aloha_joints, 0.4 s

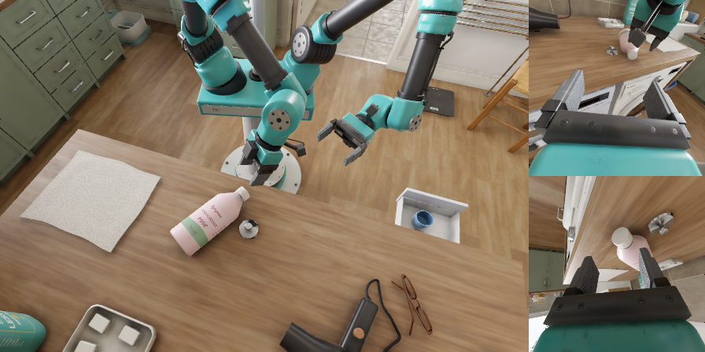R joints -39 43 104 -51 62 136, 590 42 284, 28 -38 -88, 88 47 8, 64. L joints 26 21 126 95 62 22, 495 261 284, 68 -73 -11, -73 -68 1, 94. Camera 982 107 913, -52 -4 -86, -8 100 0
[0.457, 0.363, 2.191, 1.654, 1.083, 0.389, 1.00, -0.684, 0.746, 1.810, -0.888, 1.077, 2.369, 0.68]

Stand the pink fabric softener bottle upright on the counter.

[0.457, 0.362, 2.192, 1.654, 1.083, 0.388, 1.00, -0.677, 0.761, 1.901, -1.088, 1.024, 2.288, 0.68]
